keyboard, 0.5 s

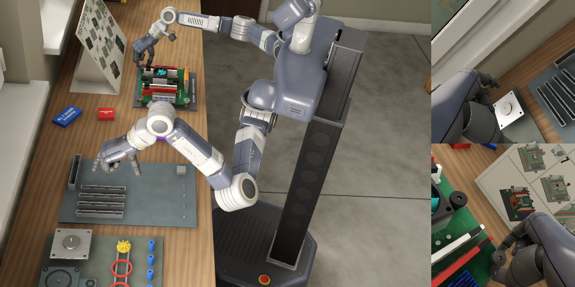R -164 1252 1871, 0 100 0, -89 0 -45, 12, tips 15 26 124, 15 62 126, 7 43 74, -10 40 66, -22 39 60. L -156 1042 1037, -1 100 -1, 100 1 0, 72, tips 15 13 123, 15 -106 123, 6 -43 74, -10 -40 66, -21 -39 59. Base. Camera 1293, 7 66 75, 99 -11 0

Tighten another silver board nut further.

R> e7 x12 thumb 4 37 -16 index 7 -32 -18 middle 0 0 -6 ring 0 0 -5 little 1 0 -4
